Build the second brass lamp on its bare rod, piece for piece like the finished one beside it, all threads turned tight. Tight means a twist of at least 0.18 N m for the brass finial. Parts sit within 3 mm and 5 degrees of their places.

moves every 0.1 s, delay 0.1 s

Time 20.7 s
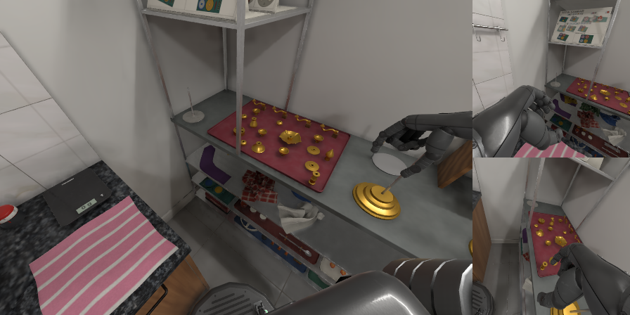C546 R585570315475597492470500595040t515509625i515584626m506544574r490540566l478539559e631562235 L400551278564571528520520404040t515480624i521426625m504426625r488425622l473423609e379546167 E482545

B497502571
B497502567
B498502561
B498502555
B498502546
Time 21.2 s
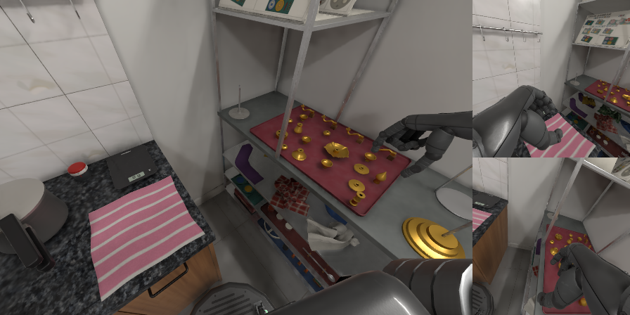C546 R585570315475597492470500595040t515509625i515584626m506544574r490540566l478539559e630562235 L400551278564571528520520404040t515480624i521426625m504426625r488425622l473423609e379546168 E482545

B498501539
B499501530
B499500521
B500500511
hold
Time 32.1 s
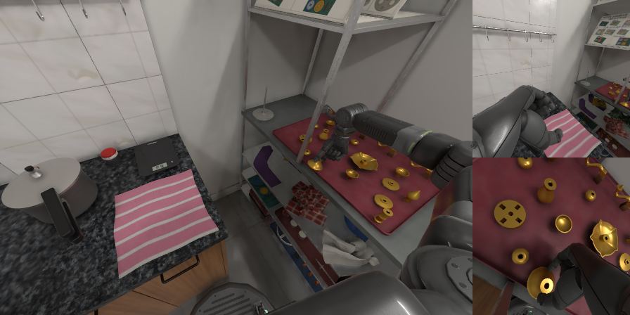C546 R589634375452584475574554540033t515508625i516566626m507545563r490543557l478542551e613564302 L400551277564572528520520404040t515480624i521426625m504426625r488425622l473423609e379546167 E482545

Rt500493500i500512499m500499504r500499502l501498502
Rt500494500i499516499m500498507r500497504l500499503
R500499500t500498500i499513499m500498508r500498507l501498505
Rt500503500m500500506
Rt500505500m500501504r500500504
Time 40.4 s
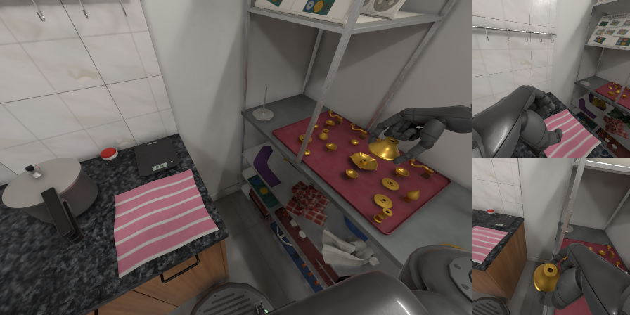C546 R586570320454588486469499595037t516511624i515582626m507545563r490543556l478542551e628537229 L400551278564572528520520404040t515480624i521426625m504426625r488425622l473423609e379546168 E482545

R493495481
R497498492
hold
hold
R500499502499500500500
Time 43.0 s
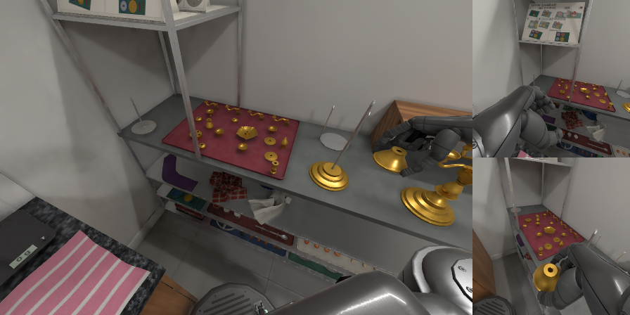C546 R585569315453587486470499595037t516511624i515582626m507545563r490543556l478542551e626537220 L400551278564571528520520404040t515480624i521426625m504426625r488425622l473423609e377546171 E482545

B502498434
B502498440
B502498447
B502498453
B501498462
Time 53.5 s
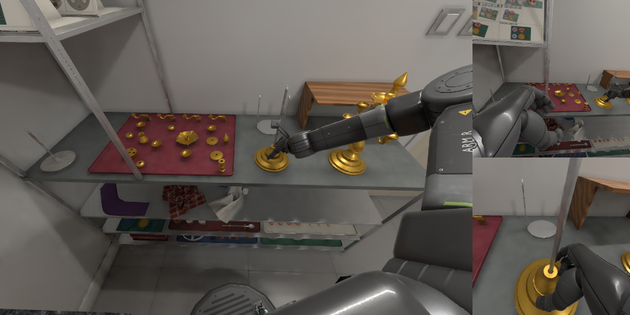C546 R540629384458587524550500586049t515503625i515590625m507544573r490540563l478540558e596536316 L400551277564572528520520404040t515480624i521426625m504426625r488425622l473423609e379546167 E482545

Rr500500502
R501499500
R504497498l501499501
R509494496
R515488492
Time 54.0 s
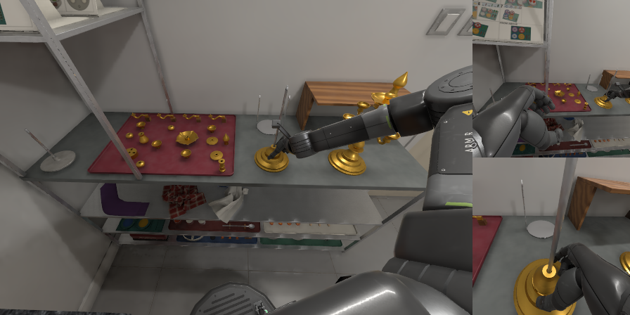C546 R542628383458587524550500586049t515503625i515590625m507544574r490540566l479539560e598536314 L400551277564571528520520404040t515480624i521426625m504426625r488425622l473423609e380546166 E482545

R520482489
R519476489
R515471492
R508461496500500500500
R503453499
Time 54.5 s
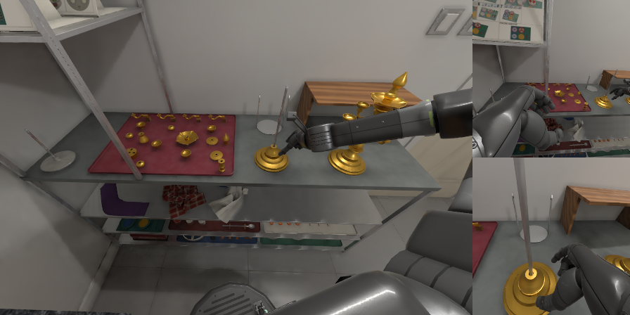C546 R550613378458587525550500586049t515503625i515590625m507544574r490540566l479539560e608529303 L400551277564571528520520404040t515480624i521426625m504426625r488425622l473423609e379546167 E482545

R500449501e502469481
R499447501e498466481
R499445501e496467480
R500446500e497470479
R503449495500498499500e501475475
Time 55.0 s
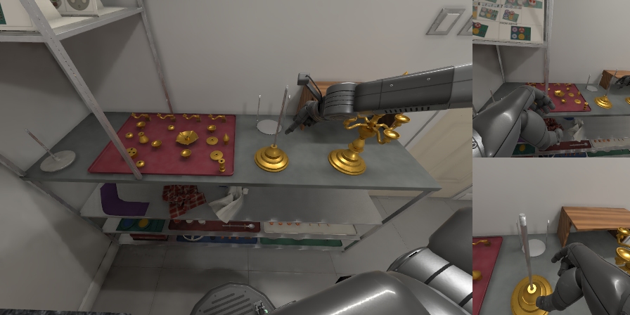C546 R550585378458587525550500586049t515503625i515590625m507544574r490540566l479539560e608513292 L400551277564571528520520404040t515480624i521426625m504426625r488425622l473423609e379546167 E482545

R508455488500495498500
R514466477499491497500
R520477468499487496500
R523489461499484495500e528513454
R524497458499482495500e523512451
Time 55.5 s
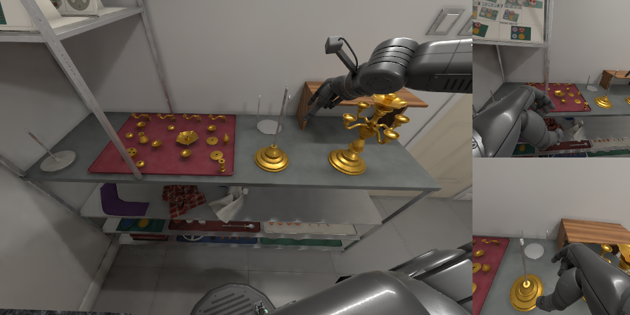C546 R558569364459590517534498594049t515503625i515590625m507544574r490540566l479539560e618513272 L400551277564571528520520404040t515480624i521426625m504426625r488425622l473423609e379546167 E482545

R524500457499482495500e518511449
R524501456499482494500
R525500455499482493500
R526500455498482494500
R526500455498481494500
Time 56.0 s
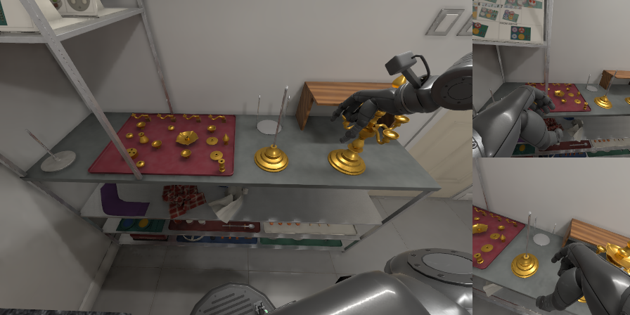C546 R571569339465593504502497600049t515503625i515590625m507544574r490540566l479539560e625520244 L400551278564571528520520404040t515480624i521426625m504426625r488425622l473423609e379546167 E482545

R526500455498481494500
R524501458498483494500
R522501461499484495500
R516500471499488496500
R511500482498492497500
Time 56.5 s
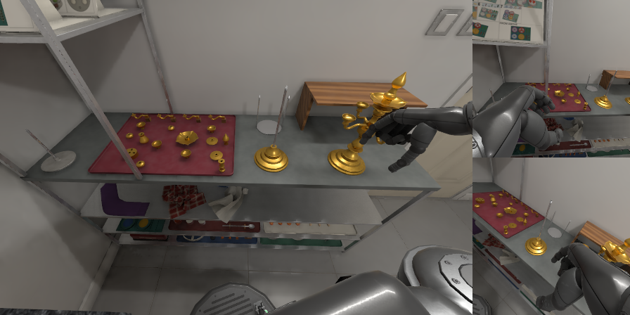C546 R582569318473596494473498596049t515503625i515590625m507544574r490540566l479539560e625531224 L400551278564571528520520404040t515480624i521426625m504426625r488425622l473423609e379546168 E482545

R506500492
R502500499499499499500
hold
hold
R500500501
Re503511501
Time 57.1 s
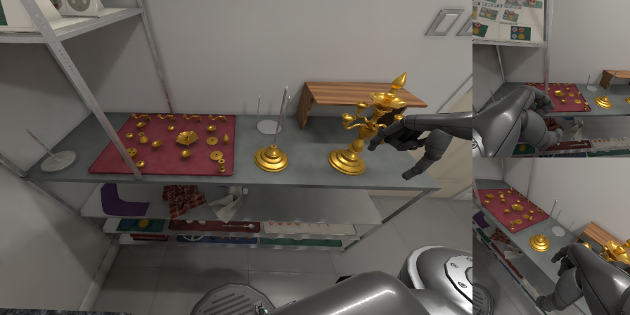C546 R584569315475596492470500595049t515503625i515590625m507544574r490540566l479539560e624532222 L400551278564572528520520404040t515480624i521426625m504426625r488425622l473423609e379546168 E482545

Re507524504
Re509531507
Re508530508
Re507529509
Re506530510
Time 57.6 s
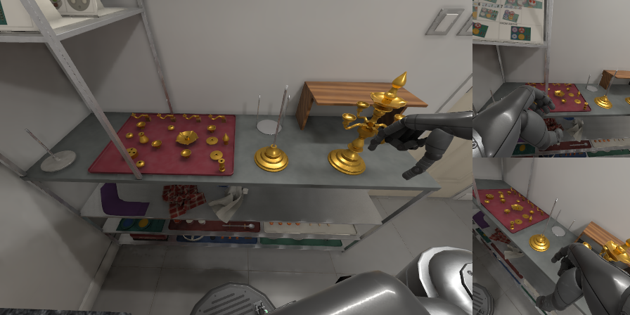C546 R584569315475596492470500595049t515503625i515590625m507544574r490540566l479539560e628546227 L400551278564572528520520404040t515480624i521426625m504426625r488425622l473423609e379546168 E482545

Re505530511
Re503526513
Re503526513
Re501527513
Re500524515
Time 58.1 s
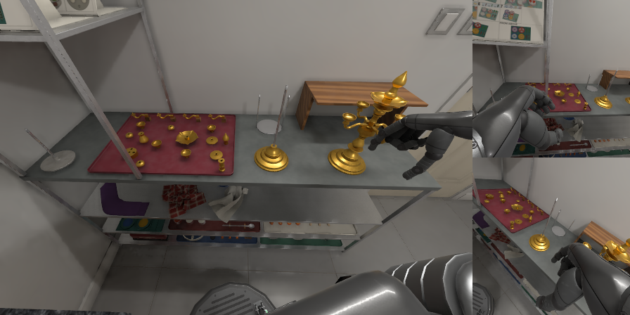C546 R584569315475596492470500595049t515503625i515590625m507544574r490540566l479539560e630560234 L400551278564572528520520404040t515480624i521426625m504426625r488425622l473423609e379546168 E482545

Le501500499
hold
hold
hold
hold
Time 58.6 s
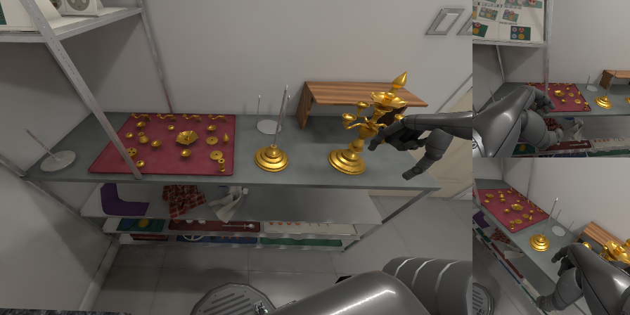C546 R584569315475596492470500595049t515503625i515590625m507544574r490540566l479539560e631565237 L400551278564572528520520404040t515480624i521426625m504426625r488425622l473423609e379546167 E482545

hold
Ri500501500
Rt500496500i500506500
Rt500490500i500511500
Rt500487499i500513499
Rt501490498i501509498
hold
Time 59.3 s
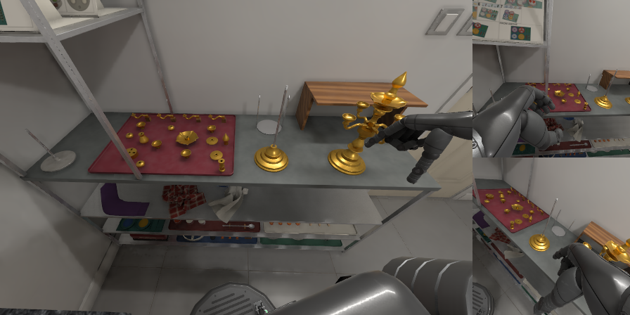C546 R584569315475596492470500595068t515490624i515604624m507544574r490540566l479539560e631565237 L400551278564572528520520404040t515480624i521426625m504426625r488425622l473423609e379546167 E482545

hold
hold
Rt500499500
Rt500508502i500498501
R495500504t500514502i500492501
R488500509t500515500i500488501
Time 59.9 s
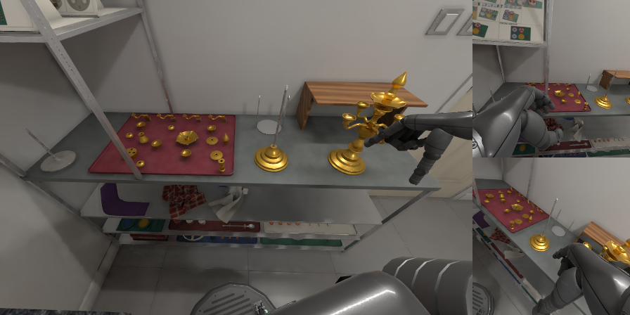C546 R583569316475596492470500595061t516495625i516600626m507544574r490540566l479539560e631564237 L400551278564572528520520404040t515480624i521426625m504426625r488425622l473423609e379546168 E482545

R477501517499500501500t499511496i499488497
R467502524499500503500t500506496
R460503528499500503500t500509501i500490501m500500499r500500499l500500499
R457503530499500503500t500500499i500498496m500500501r500501500l500501500
R455503531499500503500t500502500i500498499
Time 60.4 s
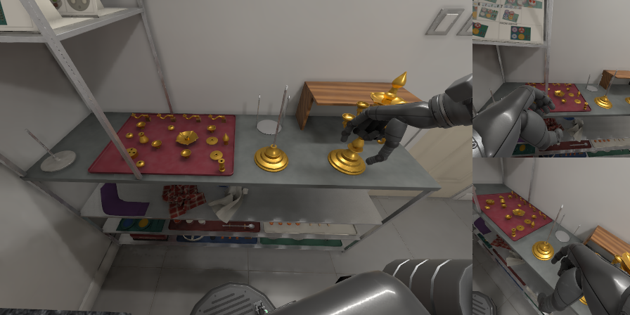C546 R566571327471595490469501595039t515510623i515583624m507544573r490540566l478539559e632557254 L400551278564572528520520404040t515480624i521426625m504426625r488425622l473423609e379546167 E482545

R456503532499500504500t500508501i501492499m500500498r500500498l500500498
R455502532500500504500t500498499i500502498m499500500r500499500l501500500
R455503531500501504500t500500499i500500499
R455503532499501503500t500505500i500495499m500500499r500501499l500500499
R455503532499500503500t500495499i500503498m500500501r500501501l500500501
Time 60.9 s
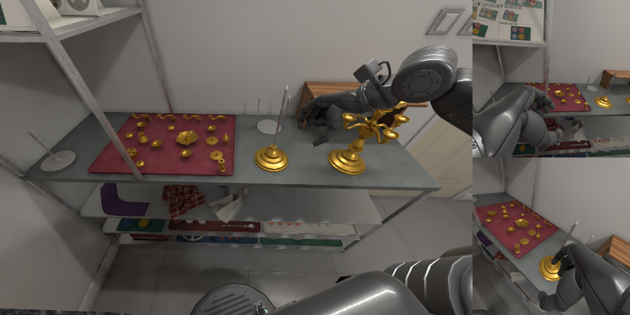C546 R542572344465593488469501595036t515512622i515581621m506544574r490540565l479539559e626552281 L400551278564572528520520404040t515480624i521426625m504426625r488425622l473423609e379546167 E482545

R456502532500500504500t500497499i500504500r500500501l500500501e476493544
R456503532500501504500t500500501i500499500m500500499r500500499l501500500e474492542 Le501498499
R456503532500501503500t500511501i501489499m500500497r500500497l501500497
R456503532499500503500t501512500i501488498
R455502532499500504500i501494498m500500497r500500497l500500497
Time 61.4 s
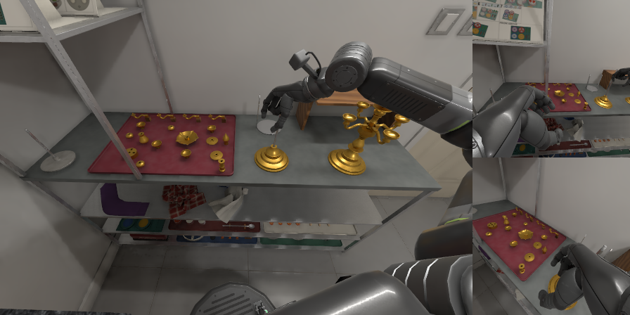C546 R519574360460591486469501595026t516518623i516574619m506544572r490540563l479539557e612548304 L400551277564572528520520404040t515480624i521426625m504426625r488425622l473423609e380545167 E482545

R456503532500501504500t500502500i500499500m500500497r500500497l500500498
R456502532500501503500t500499500i500502500m500500497r500500497l500500498
R457502532500501503500t500497500m500500497r500500497l501501498e462498528
R457502532500500504500t500499500m501500497r500501497l501501498e459497526
R458503531500500504500m501500497l500501498
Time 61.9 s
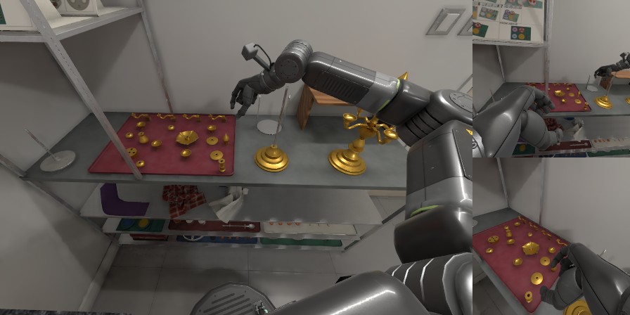C546 R495575376454588485469501595025t516519622i516574619m506544567r490540559l479540554e592548321 L400551277564572528520520404040t515480624i521426625m504426625r488425622l473423609e380545166 E482545

R461509529499501504500m500500497r500501498l500500498
R466517526499501504500m500500497r500501498l500501498
R476529520500501504500m500501498
R486539513500501504500r499501499l500501499
R495548507499501504500r499501499e497523500
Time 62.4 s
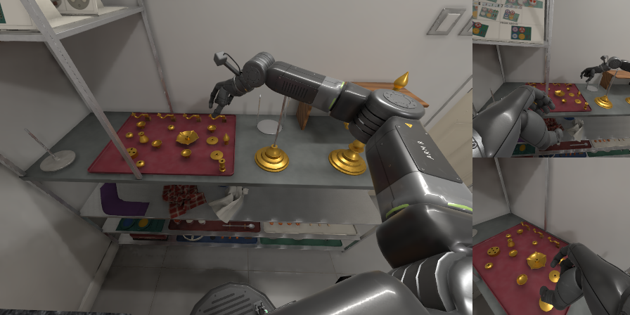C546 R478588388449584483469501595025t516519622i516574619m507545563r490542557l479542551e576555328 L400551277564571528520520404040t515480624i521426625m504426625r488425622l473423609e380545166 E482545

R501550503r499501499e501523498
R503545501500500502500r500501499e501521498
R502537500500500502500e500518498
R501527500
R501523500
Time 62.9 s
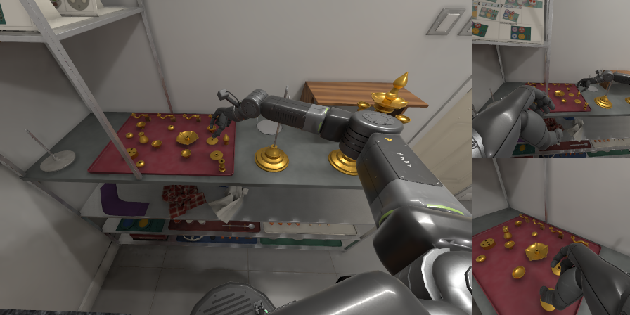C546 R478610388446582482470500595025t516519622i516574619m507545563r490543556l478542551e575565327 L400551277564571528520520404040t515480624i521426625m504426625r488425622l473423609e380545166 E482545

R501526500
R501532500
R501529500
R502519501
R501509501
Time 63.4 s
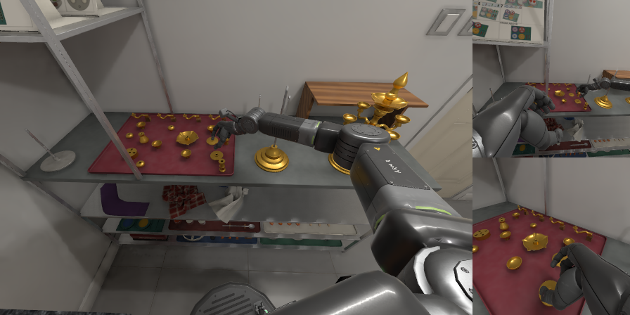C546 R478623388446582482470500595025t516519622i516574619m507545563r490543556l478542551e574572326 L400551277564571528520520404040t515480624i521426625m504426625r488425622l473423609e380545166 E482545

R501504500
hold
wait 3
R502498500
hold
hold
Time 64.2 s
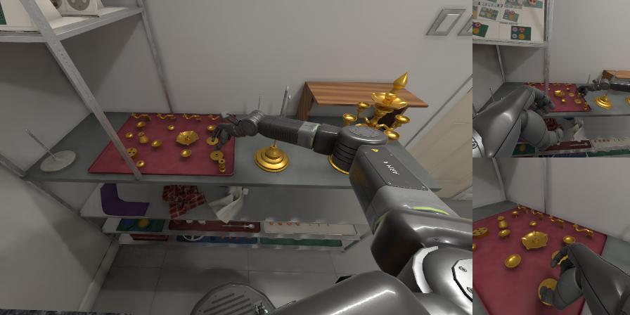C546 R478624388446582483470500595025t516519622i516574619m507545563r490543556l478542551e574573326 L400551277564571528520520404040t515480624i521426625m504426625r488425622l473423609e380545166 E482545

hold
R501503499
R501508498
R502516497e500504499
R502521497
R502523498
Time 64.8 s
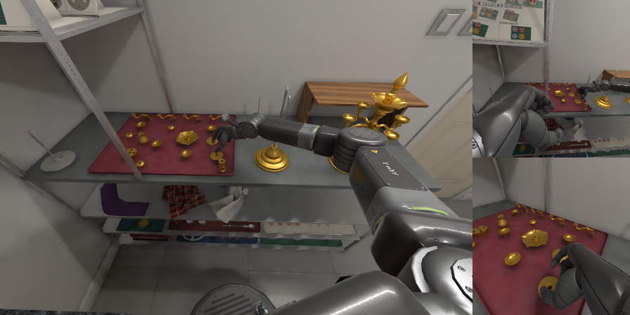C546 R478629387446582483470500595025t516519622i516574619m507545563r490543556l478542551e573574326 L400551277564571528520520404040t515480624i521426625m504426625r488425622l473423609e380545166 E482545

R501522499
R501518500
R501515500t499486500i499509497m500499511r500497510l501497509
R500509500i499507494
R500508499t498495502i499503500m499499508r500499507l500499506
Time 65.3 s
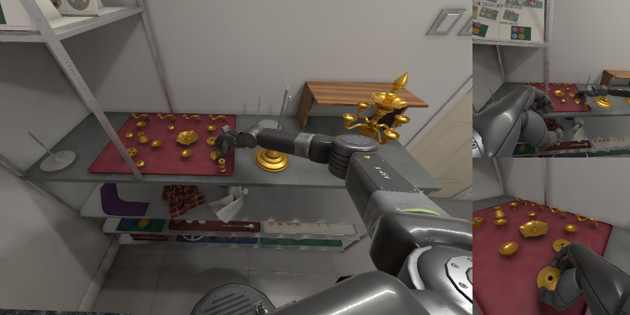C546 R478638387445582483470500595033t517513623i516579617m507543569r490540561l479539555e571579325 L400551277564571528520520404040t515480624i521426625m504426625r488425622l473423609e380545166 E482545

R499506498i500499502m500500501r500501501l500501500
R498508497t498502499i500498501m500500498r500501498
Rl500500498
R497509498m500500498
R497508499
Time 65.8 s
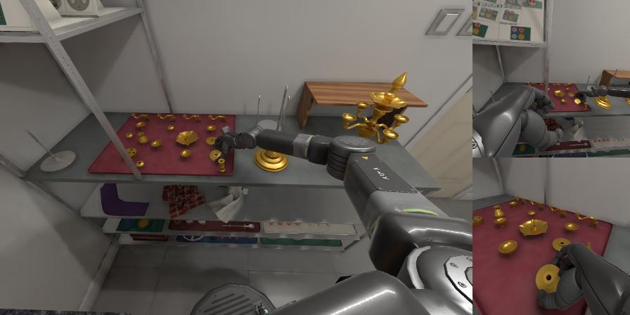C546 R478639387445582482470501595033t518513622i515579616m506543571r490541563l479540557e571579325 L400551277564572528520520404040t515480624i521426625m504426625r488425622l473423609e379545167 E482545

R497508499
hold
hold
hold
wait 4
Rt499499500i500502501m500500501l501500501
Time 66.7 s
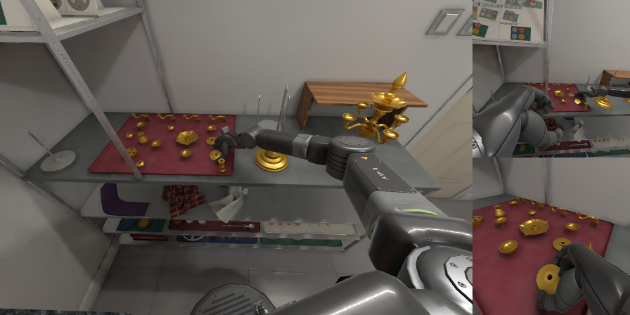C546 R478639387445582482470501595034t517512621i515579616m506543571r490541563l478539557e570579325 L400551277564572528520520404040t515480624i521426625m504426625r488425622l473423609e380545167 E482545

R498507499t501497499i500505502m500500503r500500502l500500502
R498502499t498496498i500507503m500500504l500500502
R499494499t498495498r500500502l500500502
R501482500t496495498
R503474502t499498499r500499501e508486502
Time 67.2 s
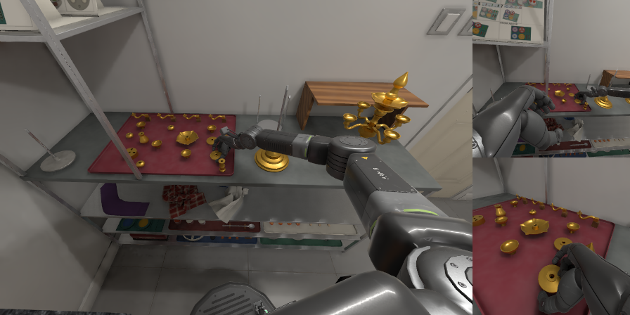C546 R478637386446582482470501595041t516508619i515586619m506543574r490541565l478539559e572578325 L400551277564571528520520404040t515480624i521426625m504426625r488425622l473423609e380545166 E482545

R503477501e506487502
R503485500e504491501
R501492500
R501497501
hold
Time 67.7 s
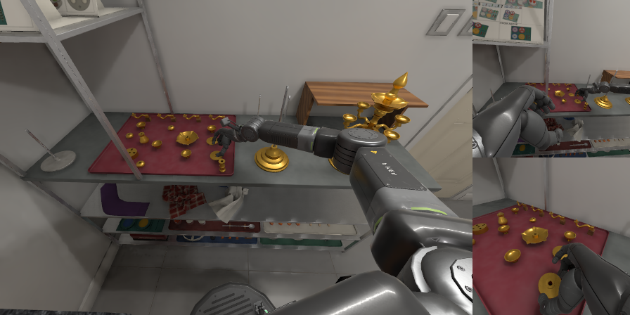C546 R478629387446582483470500595043t515507618i515586619m506543575r490540566l478539560e574574326 L400551277564571528520520404040t515480624i521426625m504426625r488425622l473423609e380545166 E482545

hold
R501504500
R501510500
R500517500
R500520500
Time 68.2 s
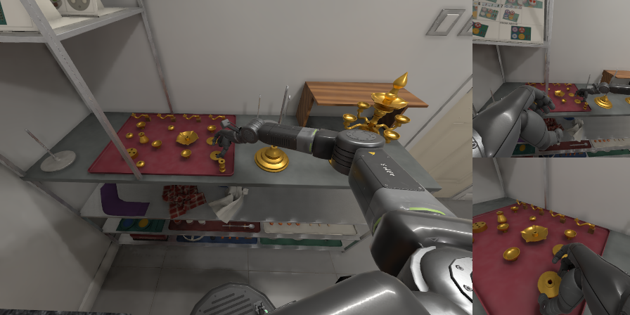C546 R478633387446582483470500595043t515507618i515586619m506543575r490540566l478539560e573576326 L400551277564571528520520404040t515480624i521426625m504426625r488425622l473423609e380545166 E482545

R500518500
R501514501t500503497i500497496
R500509500t500506492i500495492
R499505499
R499503499t500505493i500496493
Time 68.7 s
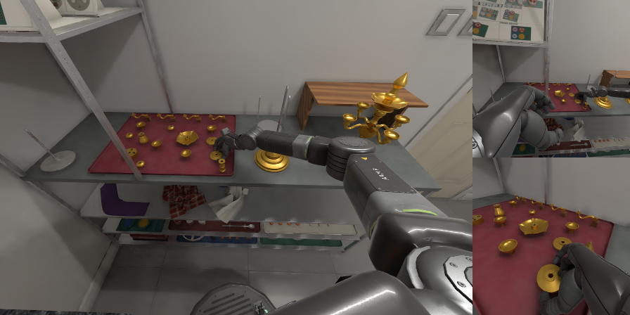C546 R478640387446582482470500595035t515512612i515581612m506543575r490540566l478539560e571580325 L400551277564571528520520404040t515480624i521426625m504426625r488425622l473423609e380545166 E482545

R499502500t500499502i501496495
R499502500t500500502i500499500
R500502500t500508500i501494501m500500498r500500499l500500499
Rt501518496i501488499m500500497r500500497l501500497
R500502500t501516497m500500497
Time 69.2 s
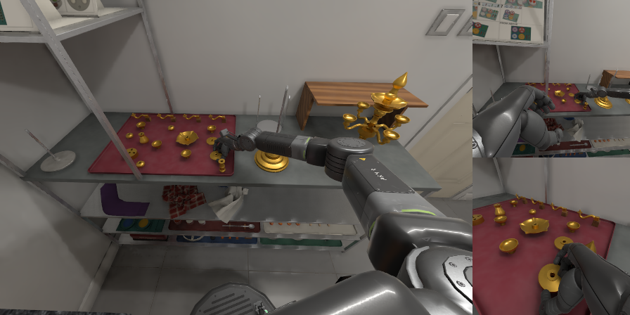C546 R477641387445582483470500595032t516514611i516578610m506543573r490540565l479539558e570580325 L400551277564571528520520404040t515480624i521426625m504426625r488425622l473423609e380545167 E482545

Rt500515496i501488497m500500497r500500497
Rt501515497i502487497m500500497r500500497l500500498
Rt501516496m500500497l500500498
Rt501517496i502486496m500500497r500500497l500500498
Ri502485496m500500497l500501498
hold
Rt501517496m500500497r500501498l500501498
R501496500
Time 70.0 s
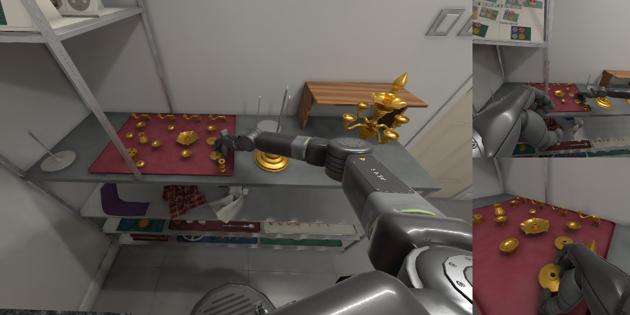C546 R477641387445582483470500595031t516515610i516578610m507543566r490540559l479540554e570580325 L400551277564571528520520404040t515480624i521426625m504426625r488425622l473423609e380545167 E482545

R501490500
R501480501t500516496m500501499r499501499l500501499
R500470501500501501500t501517496i503484495e507484503
R501459500500502500500e509478504
R501452499500503500500t501518495i503483494m500501499r500501499e511476503
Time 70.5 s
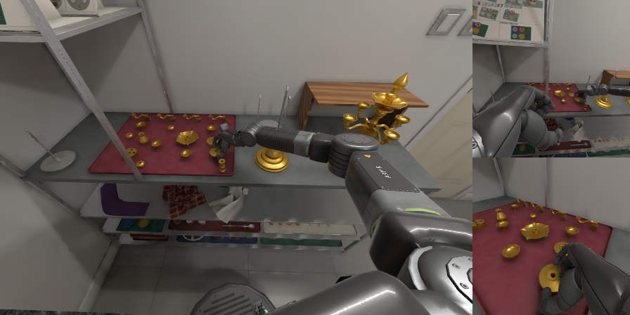C546 R477631387445582483471500596030t515516610i516578610m507544564r490541557l478542552e573574326 L400551277564571528520520404040t515480624i521426625m504426625r488425622l473423609e380545166 E482545

R501453499500503500500e509478502
R501460500500503500500
R501470500500502500500
R501476500
R501471500500502500500
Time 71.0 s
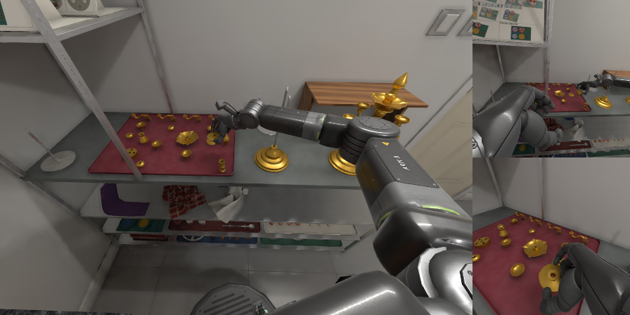C546 R477611387445582486476500597030t515516610i516578610m506545563r490542556l478542552e576565327 L400551277564571528520520404040t515480624i521426625m504426625r488425622l473423609e380545166 E482545

R501460500500503500500
R501451500500503500500e503476501
R502446500500504500500e502473501
R508446499500504500500e505476499
R517449499500504500500e511478496
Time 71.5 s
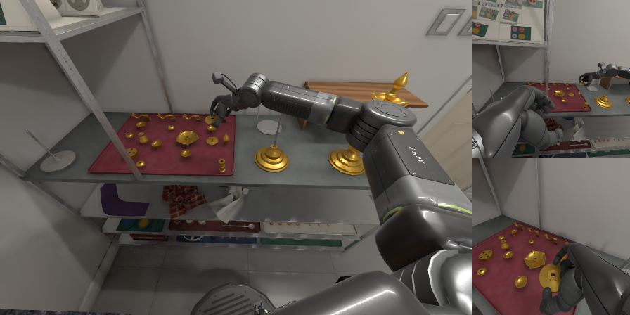C546 R478588387444582490482500598030t515516610i516578610m506545563r490542556l478542552e578554327 L400551277564571528520520404040t515480624i521426625m504426625r488425622l473423609e380545166 E482545

R529455499500504500500e520481492
R539462499499504500500e527486488
R547468498499504500500e531489485
R548471498500504500500e532490483
R549474499500504500500
